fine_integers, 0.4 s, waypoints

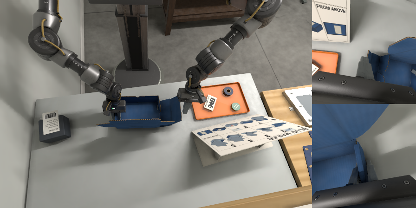R 619 -67 28, 46 0 -89, 2 -100 0, 16. L 610 286 140, 51 -11 -86, 2 -99 14, 0. Base. Camera 862 101 910, -35 5 -94, 2 100 4
61900,-6674,2833,30514,289,7466,1622,61043,28625,13970,29054,844,7870,0,0,0,0

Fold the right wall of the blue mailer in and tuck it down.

62099,-6548,3732,30347,328,8112,0,61278,28627,13828,29058,851,7832,0,1,0,-1
